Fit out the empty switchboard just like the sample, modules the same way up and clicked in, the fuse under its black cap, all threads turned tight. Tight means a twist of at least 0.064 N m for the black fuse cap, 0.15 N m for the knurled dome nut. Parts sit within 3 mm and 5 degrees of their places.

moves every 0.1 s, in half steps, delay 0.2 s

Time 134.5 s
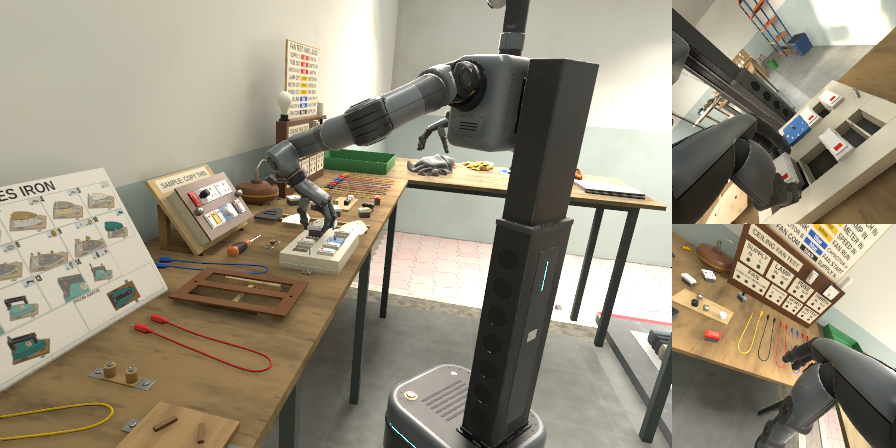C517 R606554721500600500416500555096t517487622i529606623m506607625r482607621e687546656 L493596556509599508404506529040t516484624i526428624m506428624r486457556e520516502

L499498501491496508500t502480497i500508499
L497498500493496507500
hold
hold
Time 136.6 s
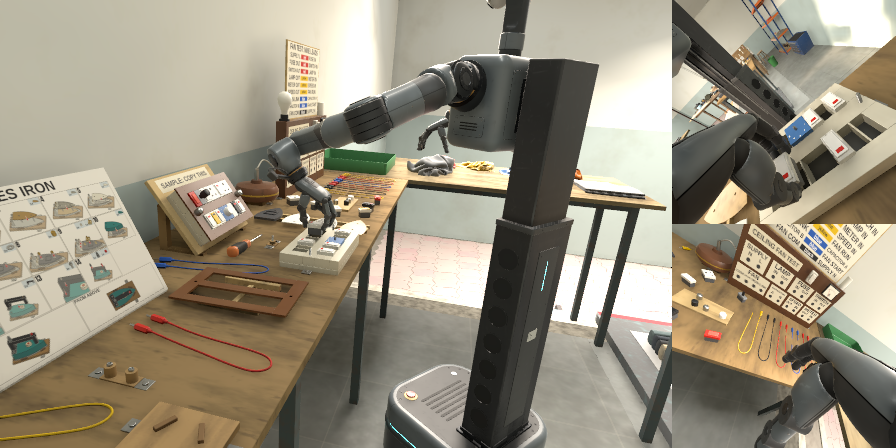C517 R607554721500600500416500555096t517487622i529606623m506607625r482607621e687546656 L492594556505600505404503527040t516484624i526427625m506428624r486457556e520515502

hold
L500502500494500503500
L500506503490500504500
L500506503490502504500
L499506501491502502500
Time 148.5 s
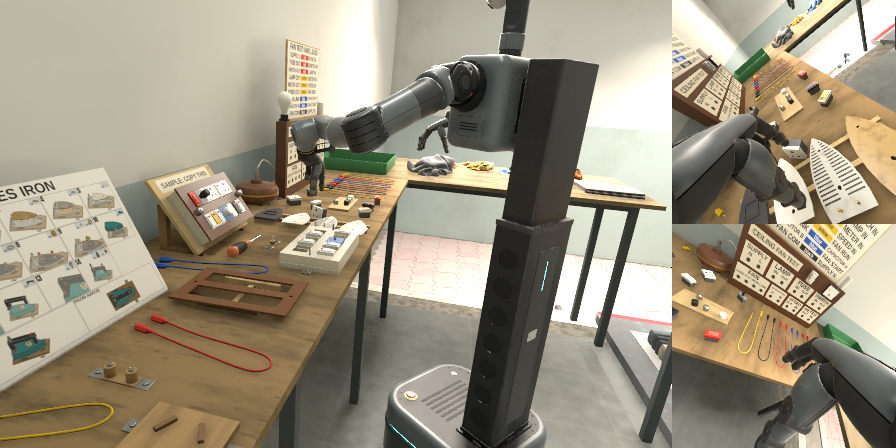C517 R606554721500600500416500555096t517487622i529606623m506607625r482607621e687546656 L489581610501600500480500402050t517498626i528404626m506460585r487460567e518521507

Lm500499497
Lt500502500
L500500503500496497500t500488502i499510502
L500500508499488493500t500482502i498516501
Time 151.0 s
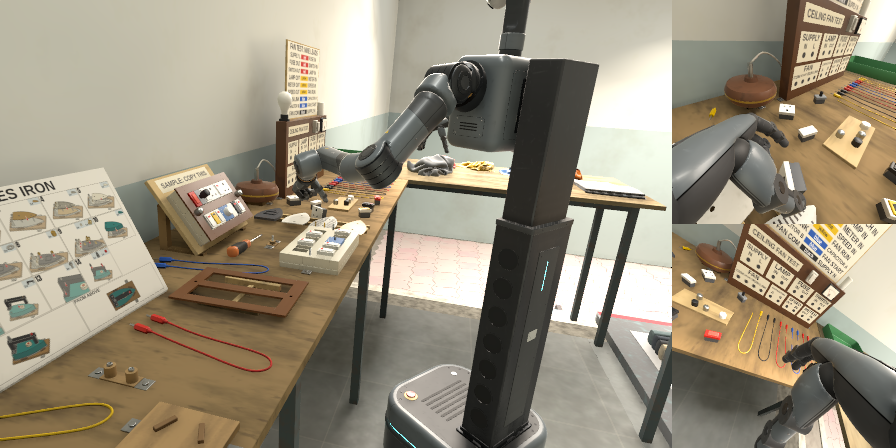C517 R606554721500600500416500555096t517487622i529606623m506607625r482607621e687546656 L489593630550576542573490432044t517495624i527412625m506456575r487460567e529543516

L500518503
L500520500
L500526500
L500530500
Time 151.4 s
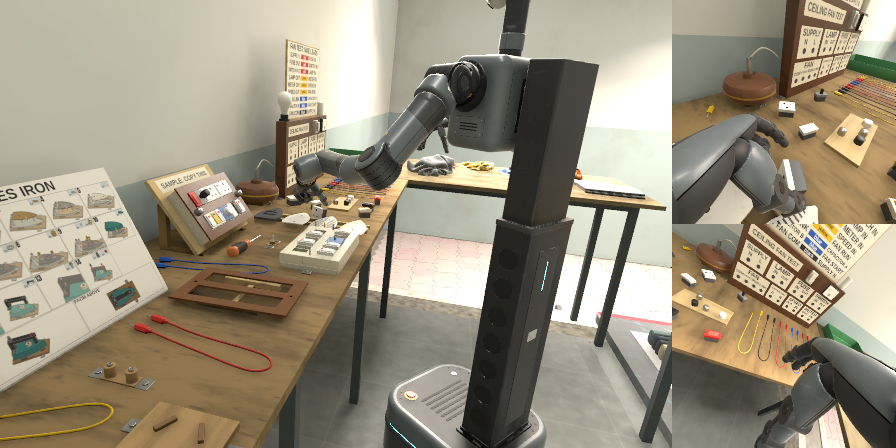C517 R606554721500600500416500555096t517487622i529606623m506607625r482607621e687546656 L489596631550576542572490432044t517495624i527412625m506456575r487460567e529544518

L500530500
L500526500
L501518501
L500510500
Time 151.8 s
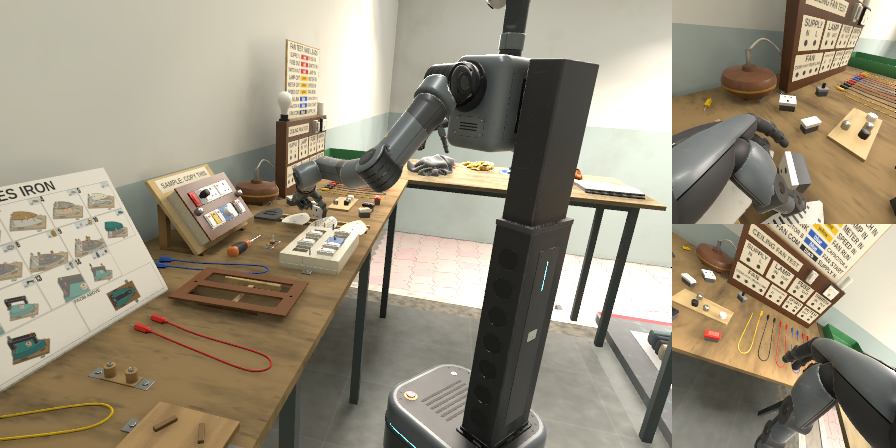C517 R606554721500600500416500555096t517487622i529606623m506607625r482607621e687546656 L489603631550576542572490432044t517495624i527412625m506456575r487460567e530545519

hold
hold
hold
Lt500496500i499505500
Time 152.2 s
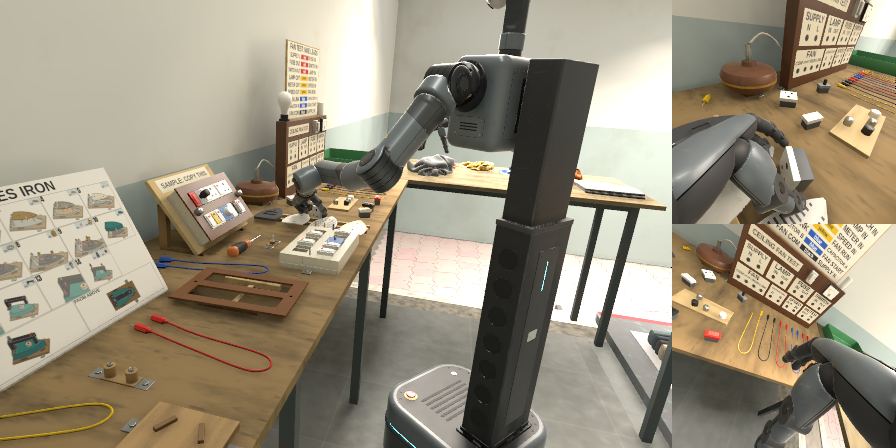C517 R606554721500600500416500555096t517487622i529606623m506607625r482607621e687546656 L489605631550576542573490432044t517495624i527412625m506456575r487460567e531546520

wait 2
Lt500497500i499505500
Li499505500
Lt500498500
Lt500497500i499505500
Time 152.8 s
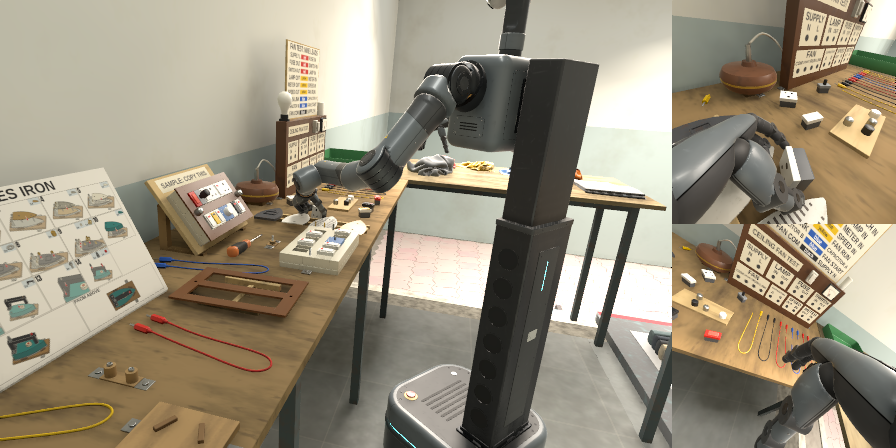C517 R606554721500600500416500555096t517487622i529606623m506607625r482607621e687546656 L489605631550576542573490432038t517491624i527418625m506456575r487460567e531546520

Lt500497500i500505500
Lt500497500i500505500
Lt500496500i500505500
hold
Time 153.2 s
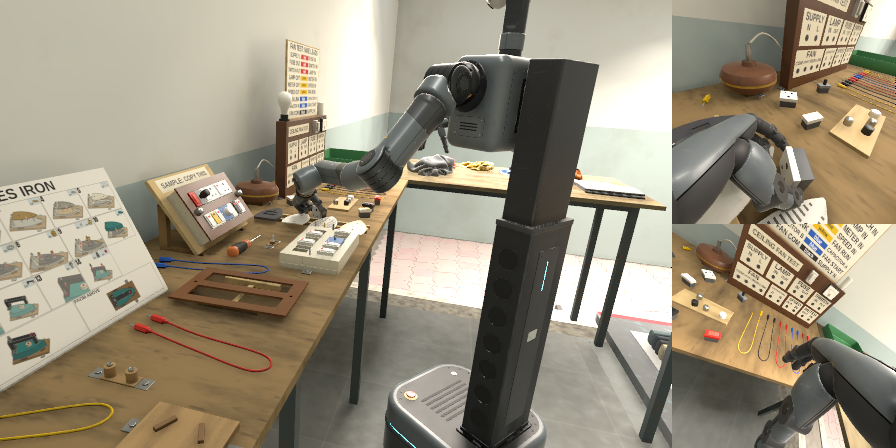C517 R606554721500600500416500555096t517487622i529606623m506607625r482607621e687546656 L489605631550576542573490432032t517488624i526424625m506456575r487460567e531546520

Lt501489499i499511498m500500497r500500498
Lt501481497i498518495r500500497
Lt502480497i499519495m500500497
L500498500t502478496i498521494m500500497r500500497
L500492500m500500497r500500497
L500480500m500500497
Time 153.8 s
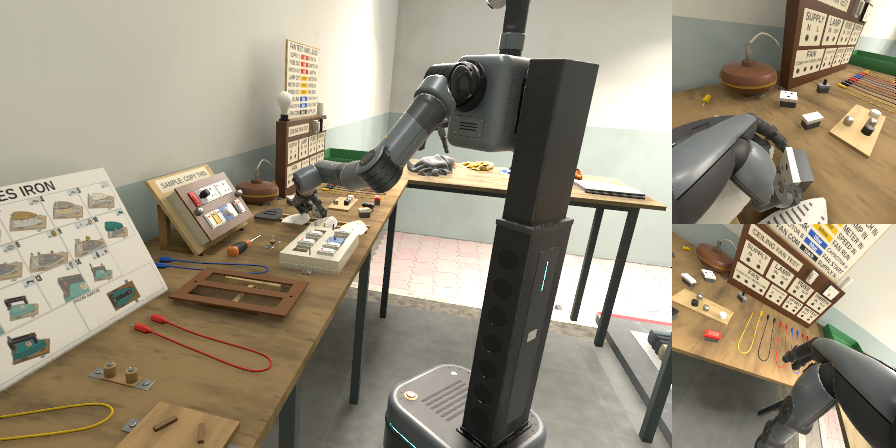C517 R606554721500600500416500555096t517487622i529606623m506607625r482607621e687546656 L489605631550576542573490432028t516486623i526427625m506456572r487460564e531546520

L500466500t504479497m500500497r500500497
L500458500
L500454500t505479497m500500497r500500497
L503460500
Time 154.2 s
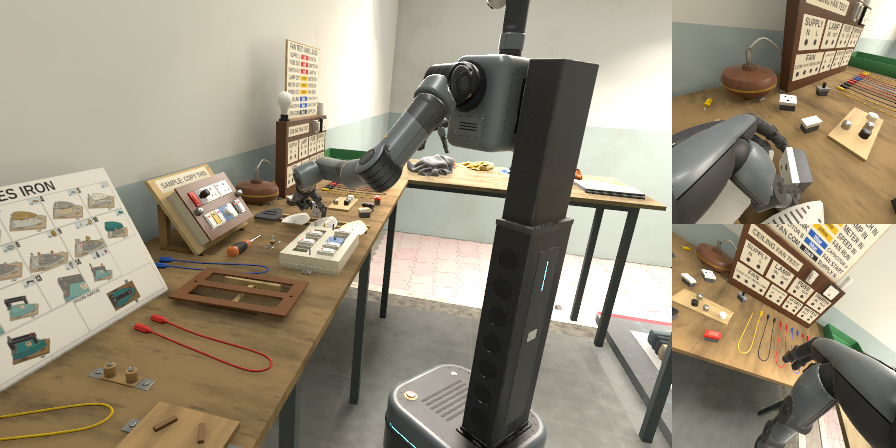C517 R606554721500600500416500555096t517487622i529606623m506607625r482607621e687546656 L489601631550576542573490432027t514486623i526427625m506456569r487460561e530545519

L501470501497500503500m500500497r500499498
L505482506493500510500
L515490513484500521500
L525494521475500531500t505479497m500499499r500499499
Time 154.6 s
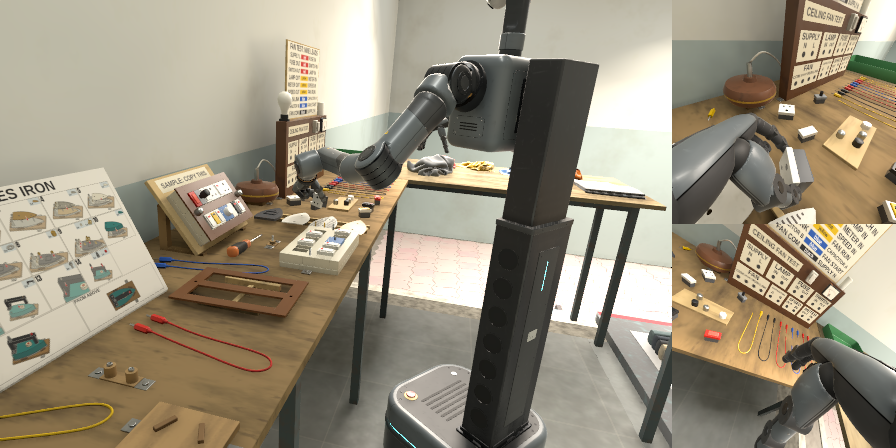C517 R606554721500600500416500555096t517487622i529606623m506607625r482607621e687546656 L489593631549577542573490432028t515486623i526427625m506456566r487460558e529543517

L531496528466500542500
L535496533460500548500
L535496533458500549500
L535496533458500549500
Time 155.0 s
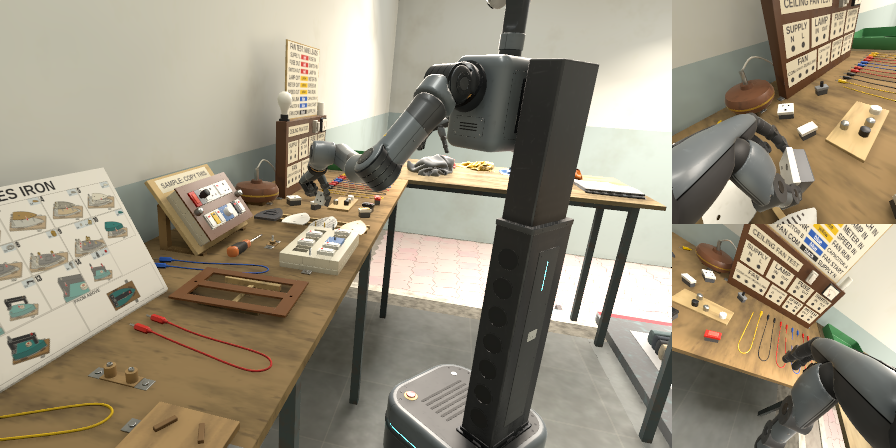C517 R606554721500600500416500555096t517487622i529606623m506607625r482607621e687546656 L493592634530592526574495433028t516486624i526427625m506455564r487458557e530545521

L535498533457500551500
L537500534458500552500
L537502534457500551500
L534502531460500548500
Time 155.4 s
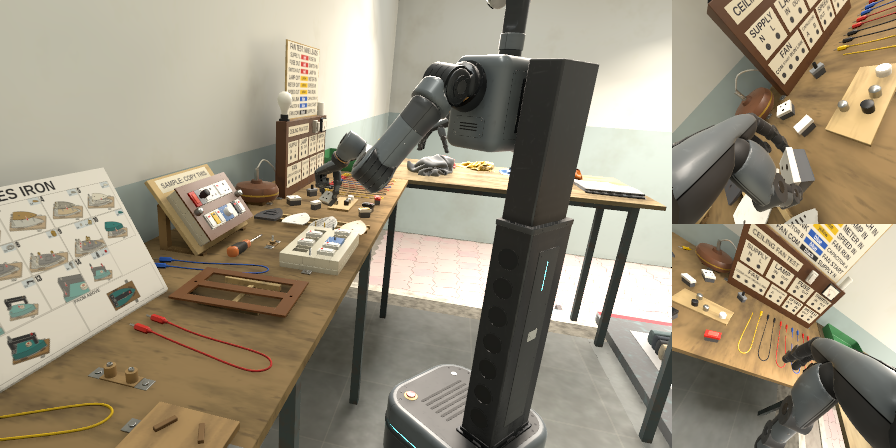C517 R606554721500600500416500555096t517487622i529606623m506607625r482607621e687546656 L499591640492600494575502434028t517486624i526427625m506455564r487458557e528549536

L531502528464500544500
L525506521470500533500
L515510513479500522500
L508520506490500512500
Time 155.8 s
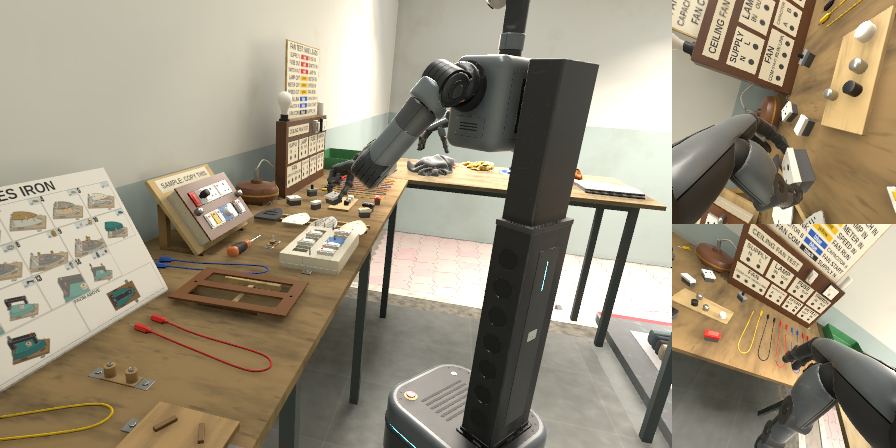C517 R607554721500600500416500555096t517487622i529606623m506607625r482607621e687546656 L506591646458584466573510433028t517486624i526427625m506455564r487458557e529551557

L503528503e504500513
L500534500e501500504
L499536499
L501530499
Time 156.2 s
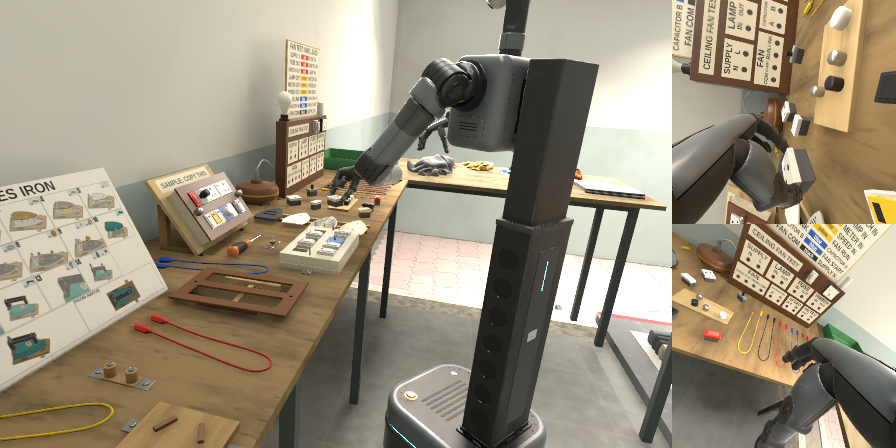C517 R607554721500600500416500555096t517487622i529606623m506607625r482607621e687546656 L508595648449575458572512432028t517486624i526427625m506455564r487458557e531551564

L501518499
L500510500
hold
hold
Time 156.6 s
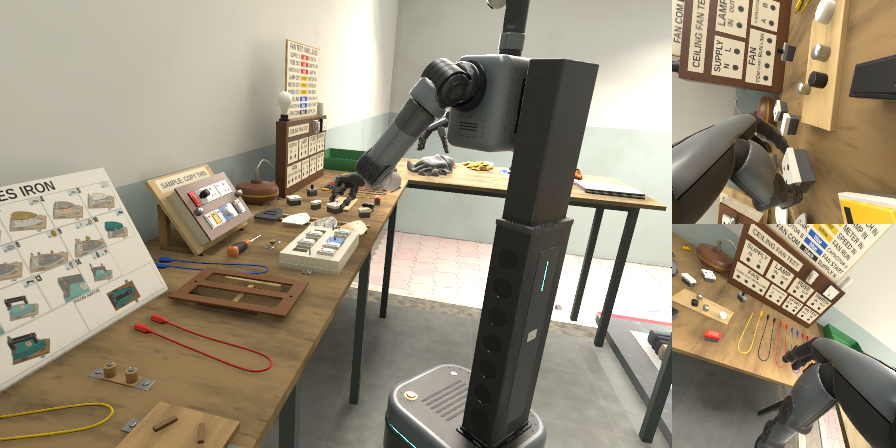C517 R606554721500600500416500555096t517487622i529606623m506607625r482607621e687546656 L507601648449575458572511432028t517486624i526427625m506455564r487458557e532552564

L500500500
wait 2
L500504500499500501500
L500508500497500503500
L501510501498500504500
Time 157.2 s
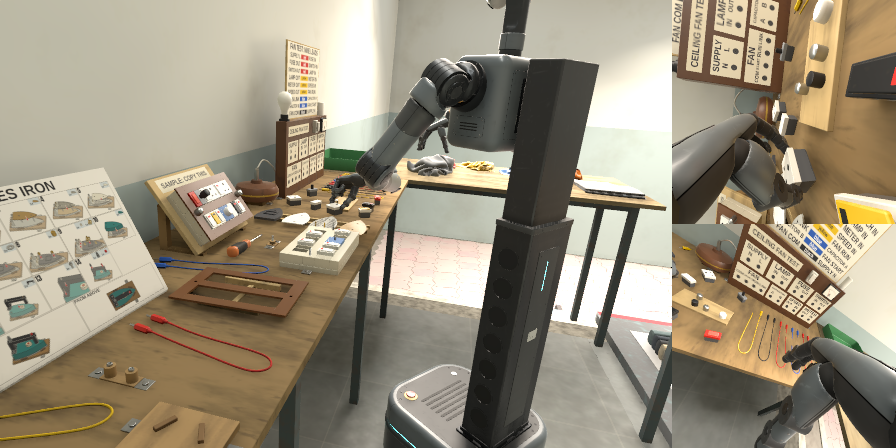C517 R606554721500600500416500555096t517487622i529606623m506607625r482607621e687546656 L507602648449575458572511432028t517486624i526427625m506455564r487458557e532552564

L500510503498502504500
L499508501
L500502500499500501500
hold
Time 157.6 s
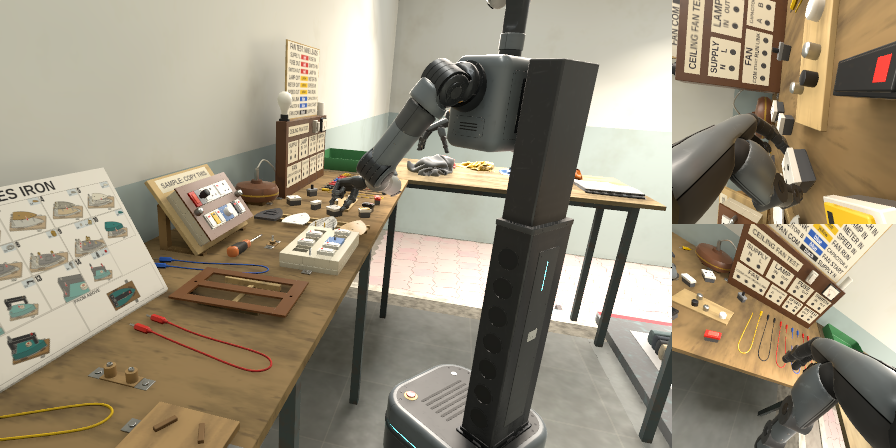C517 R606554721500600500416500555096t517487622i529606623m506607625r482607621e687546656 L507604648447573457572512431028t517486624i526427625m506455564r487458557e533552565

hold
L500502500t502484498i499515497r500499500
Lt501494499i500505499r500499500
Lt500501500i500499500r500501500
Lt500501500i500499500r500501500
Lt500502500i500499500
